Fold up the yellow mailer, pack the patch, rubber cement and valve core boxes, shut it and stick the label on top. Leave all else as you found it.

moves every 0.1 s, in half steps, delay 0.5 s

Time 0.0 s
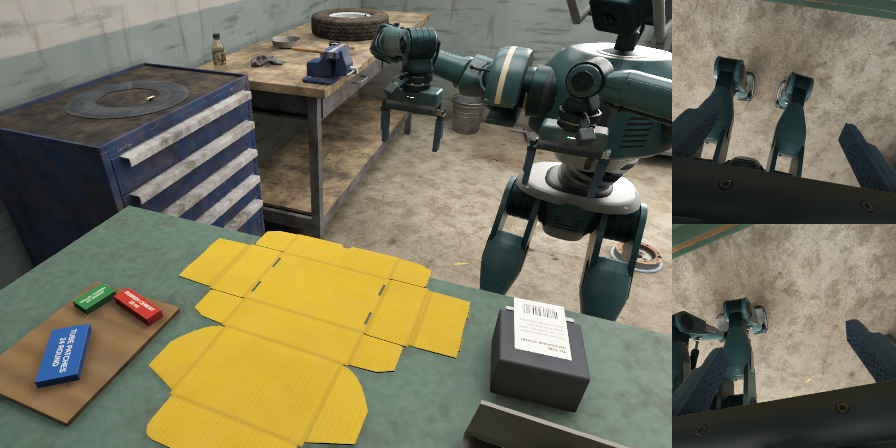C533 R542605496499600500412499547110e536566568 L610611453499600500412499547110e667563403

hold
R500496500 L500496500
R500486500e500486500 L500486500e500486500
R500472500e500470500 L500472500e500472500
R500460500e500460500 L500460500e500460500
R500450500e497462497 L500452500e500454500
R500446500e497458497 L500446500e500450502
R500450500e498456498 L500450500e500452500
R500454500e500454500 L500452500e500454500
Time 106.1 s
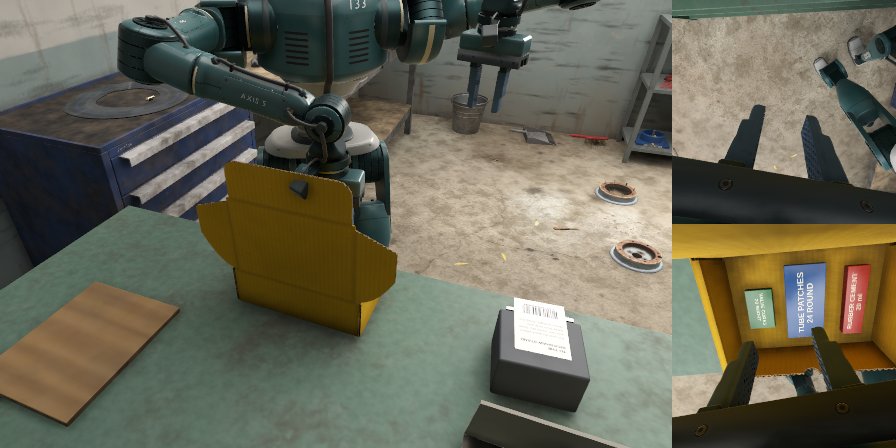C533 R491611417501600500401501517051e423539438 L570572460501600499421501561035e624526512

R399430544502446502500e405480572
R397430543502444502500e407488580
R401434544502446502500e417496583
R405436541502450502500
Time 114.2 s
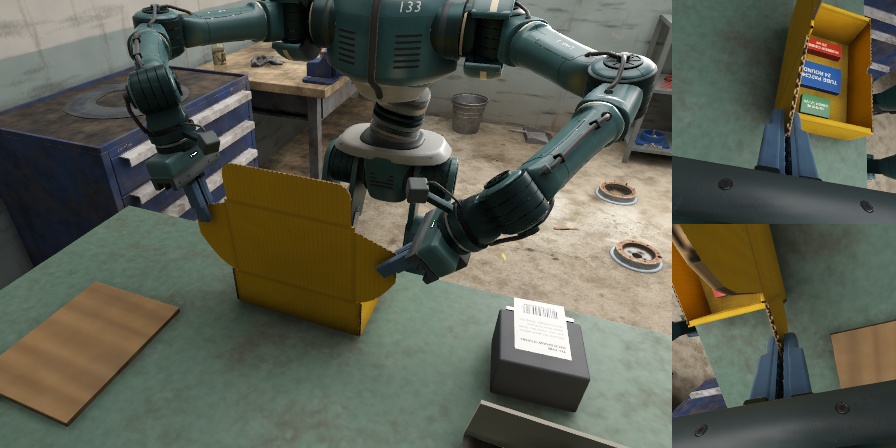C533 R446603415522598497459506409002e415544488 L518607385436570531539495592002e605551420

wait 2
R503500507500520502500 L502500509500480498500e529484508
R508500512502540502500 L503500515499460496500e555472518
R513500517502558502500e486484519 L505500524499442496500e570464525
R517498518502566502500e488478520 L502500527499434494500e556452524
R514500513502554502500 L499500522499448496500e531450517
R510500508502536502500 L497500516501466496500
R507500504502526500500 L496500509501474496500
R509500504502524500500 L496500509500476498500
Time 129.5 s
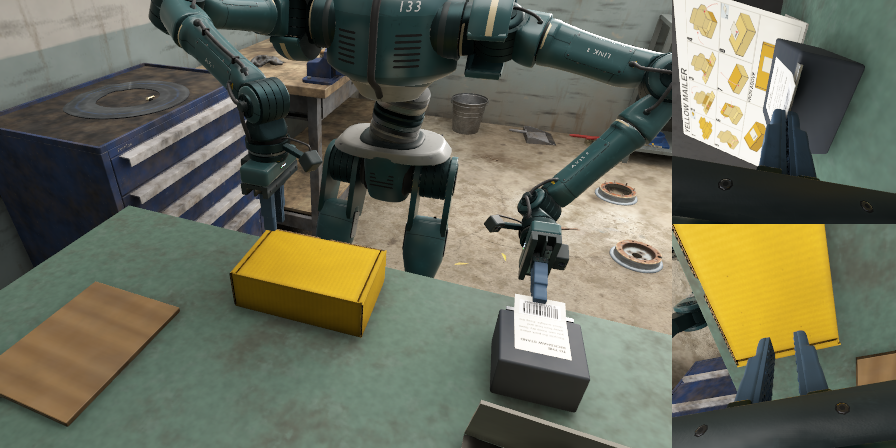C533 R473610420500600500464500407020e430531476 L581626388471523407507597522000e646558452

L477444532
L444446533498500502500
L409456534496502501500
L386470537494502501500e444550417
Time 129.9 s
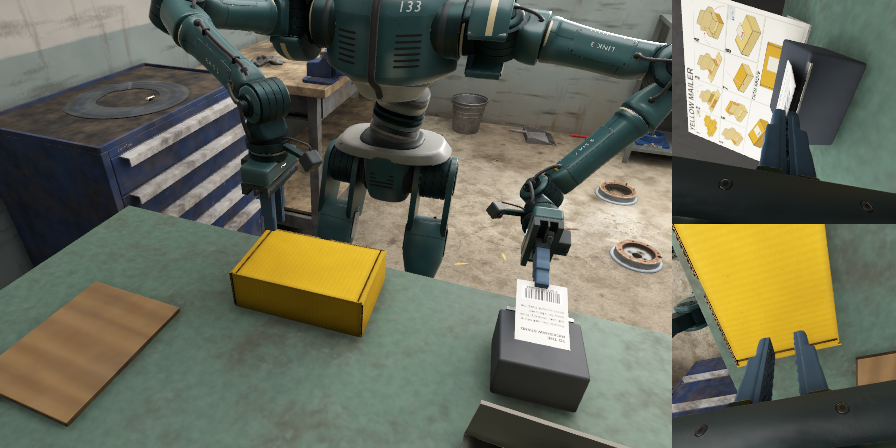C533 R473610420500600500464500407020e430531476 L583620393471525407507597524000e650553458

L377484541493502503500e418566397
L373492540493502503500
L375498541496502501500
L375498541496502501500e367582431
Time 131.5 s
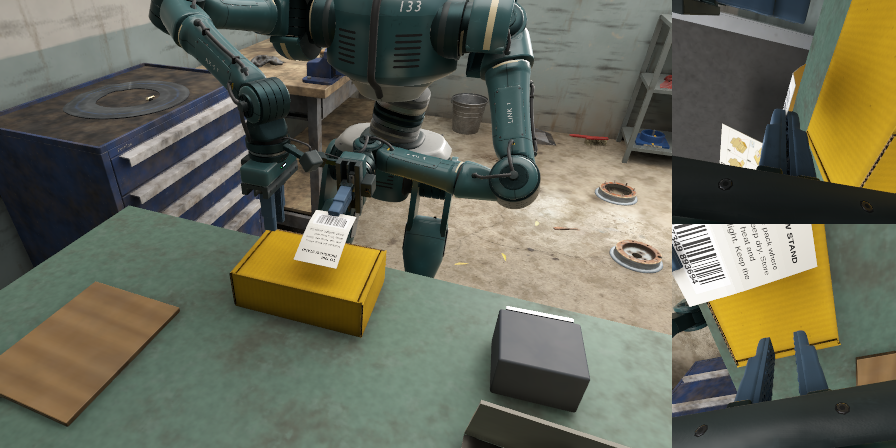C533 R473610420500600500464500407020e430531476 L492610426468511406503599511000e579603442

L500502498
L498518498502500500500
R503502497 L498534498502498500500
R519514479500498500500 L498538500
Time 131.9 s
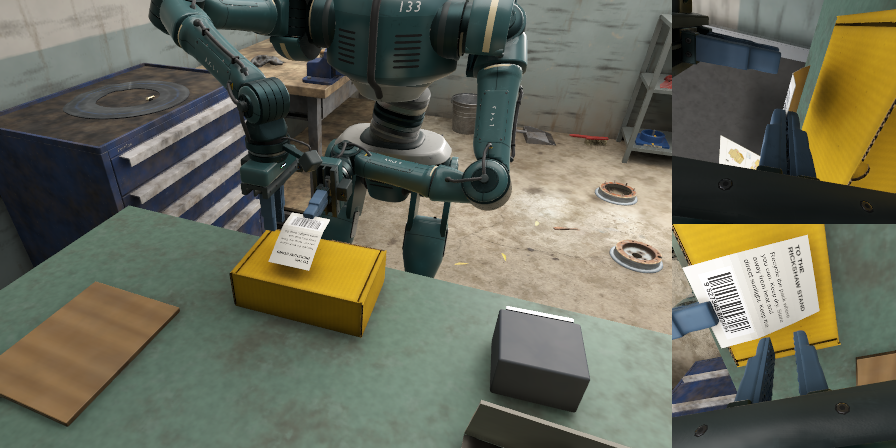C533 R473610420500600500464500407020e430531476 L488612428467510406503600509000e573604444

R537530463 L500534502
R541546462500498500500 L502530500
R533556470 L502526502
R516560483e528532482 L500520502
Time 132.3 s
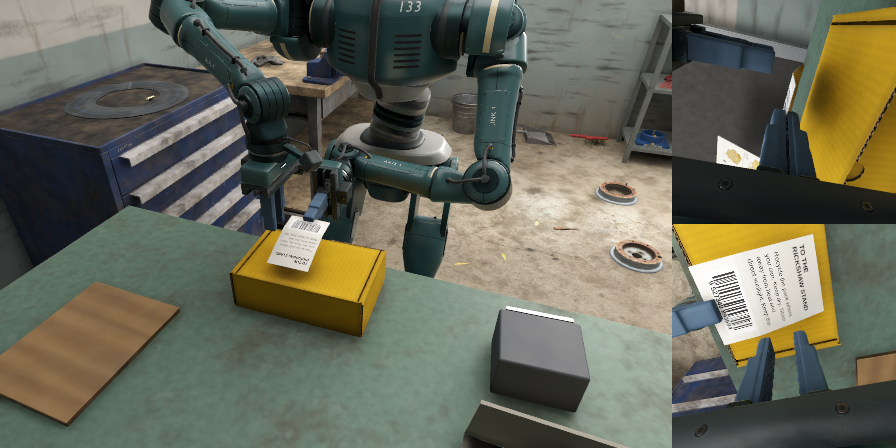C533 R473610420500600500464500407020e430531475 L488616428467510406503599510000e573605446

R506558493 L500514500
R500544498
R500528500 L500502500500500500514
R500514502 L500494500
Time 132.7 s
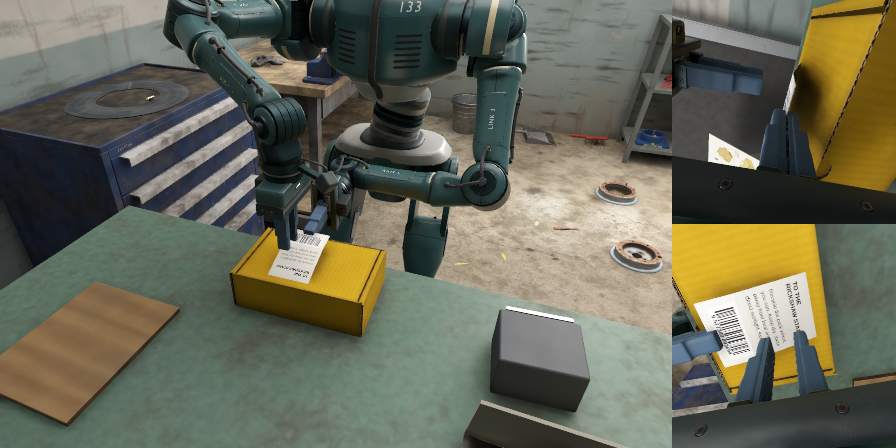C533 R480621412500600501466501406020e439539469 L488623428468510406503599510000e573607448

L500488500
R500506500
L502498502e495498495
L508498522
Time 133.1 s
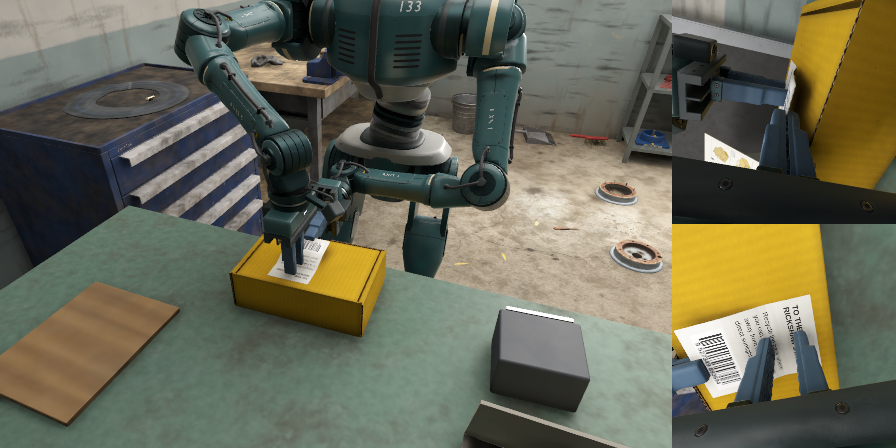C533 R481628412500600500465500406020e442543467 L488624428468511406503599510001e573607448

R500504500 L518492539e510516521
R500494500 L542476521e543516519
R501482504 L568460490500500500515e578510508
R509474524 L588454470e598492490
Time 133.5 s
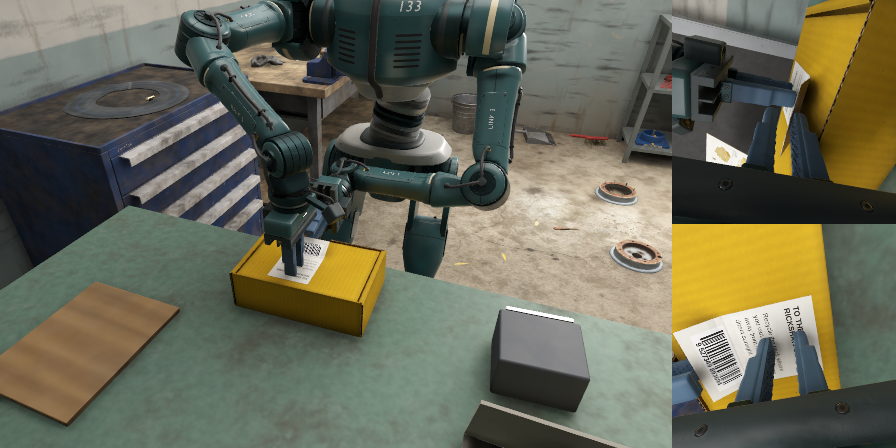C533 R481628412500600500465500406019e442544467 L488623428468510406503599510014e573607448

R516474550 L604454465498500500523e607472478
R518486561 L608456462e612456473
R519502557 L606458461500498502514e611446479
R514516538 L593464467e599446486
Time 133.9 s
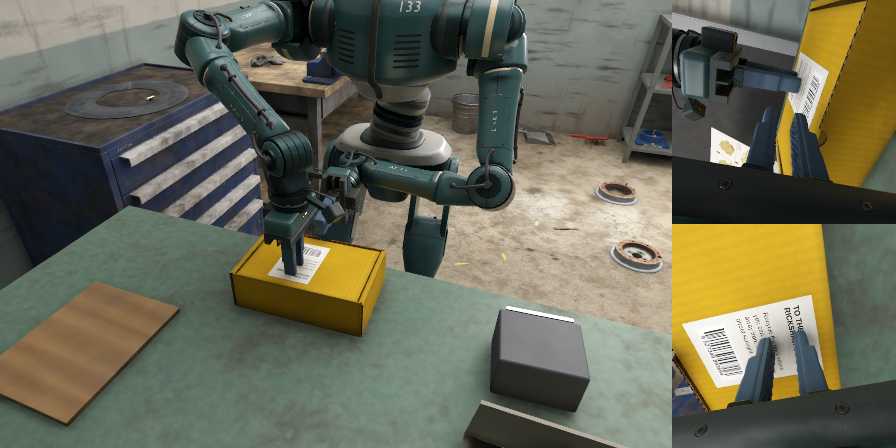C533 R481627412500600500465500406020e441543467 L496618432468511406503599510018e582610450

R506522518 L573470475
R501524504 L542484484
R500522502 L516494493
hold
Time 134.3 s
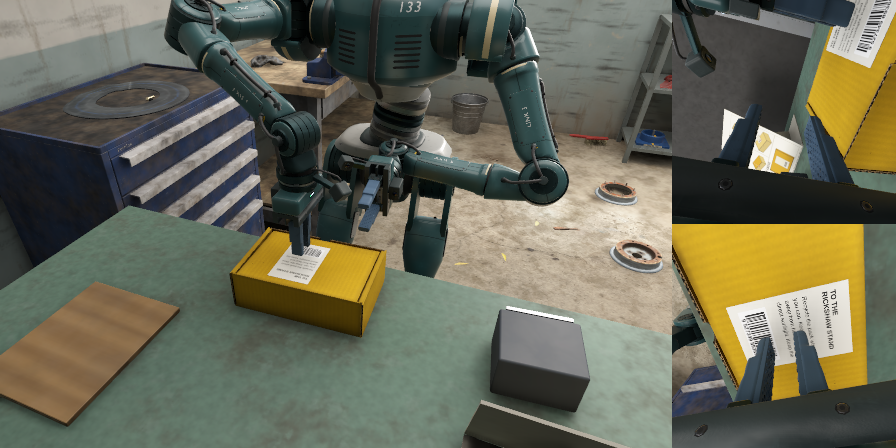C533 R485624423500600500465500406020e437538470 L519608424468510406503599510050e606601445

R498504500
hold
hold
R500504500
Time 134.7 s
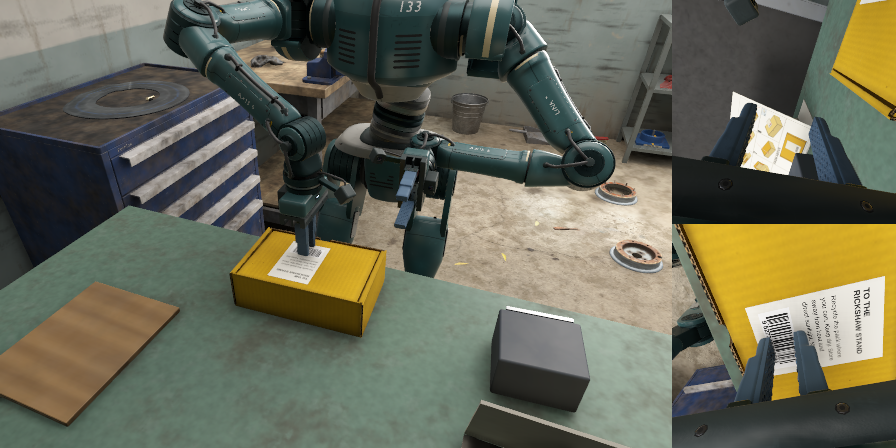C533 R486628425500600500465500406020e437540470 L529604421468510406502599510050e617594445

R498498500500498500506
R496466501
R491430504500500500514e485456515
R468416518e465446531
R442424535502500500510e444446551
R421430547
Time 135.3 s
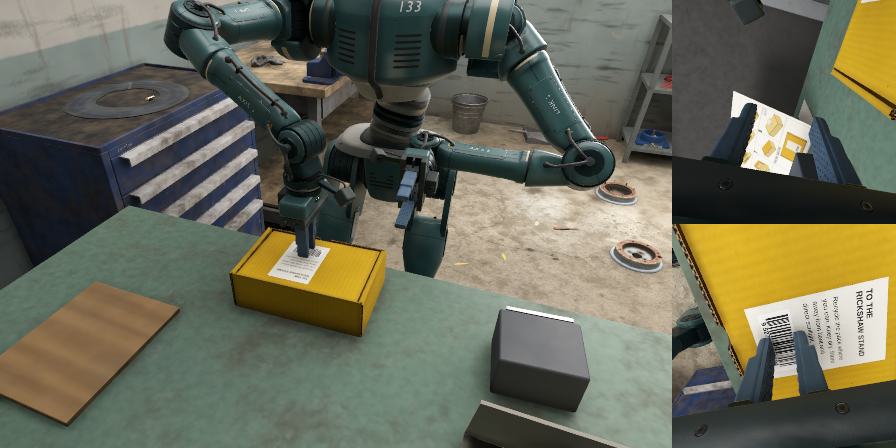C533 R485629425500600500466500406020e437540470 L529604421468510406502600510050e616595445

R414436549500500500507
R421442547
R435454537
R463474521502500500500
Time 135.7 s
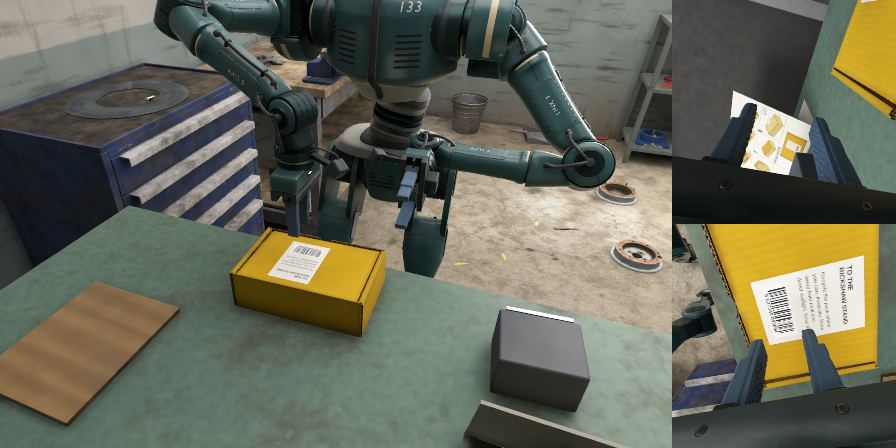C533 R479613429500600500466500406043e429530477 L529604421468510406502600510050e616595445

R486492507
hold
hold
hold
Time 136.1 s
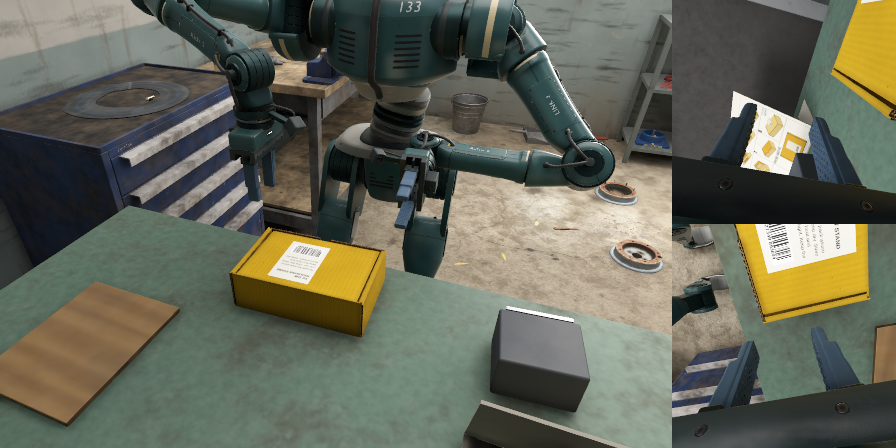C533 R463601439501600499466499406050e416524492 L529604421468510406502600510050e616595445

hold
hold
hold
hold
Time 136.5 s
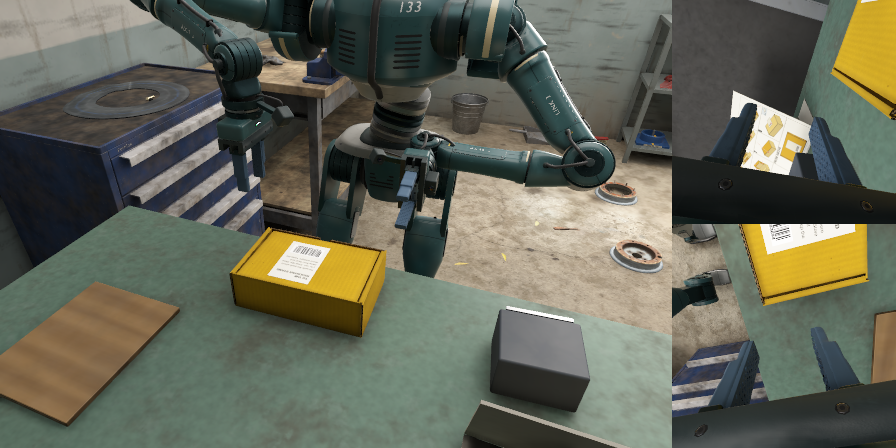C533 R461600440501600500466500406050e415524494 L529604421468510406502600510050e616595445

hold
hold
hold
hold
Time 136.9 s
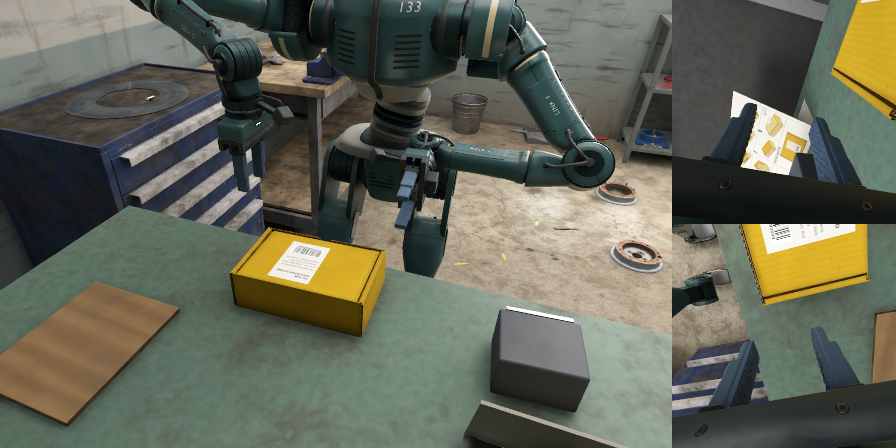C533 R461600440501600500466500406050e415524494 L529604421468510406502600510050e616595445

hold
hold
hold
hold
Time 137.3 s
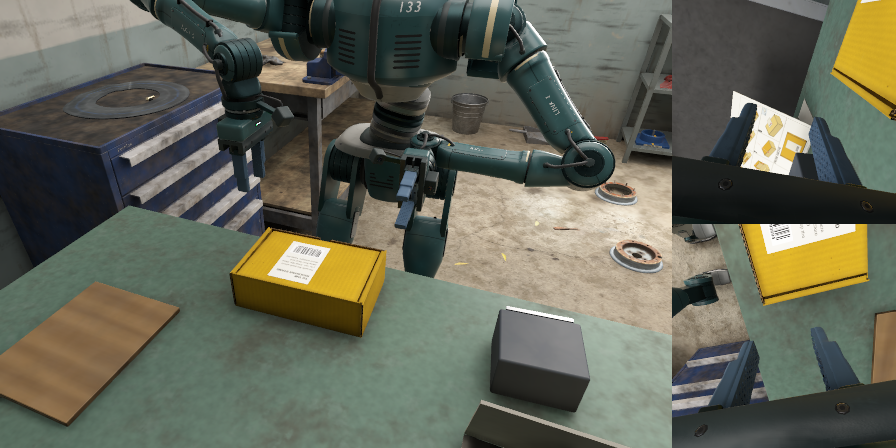C533 R461600440501600500466500406050e415524494 L529604421468510406502600510050e616595445

done
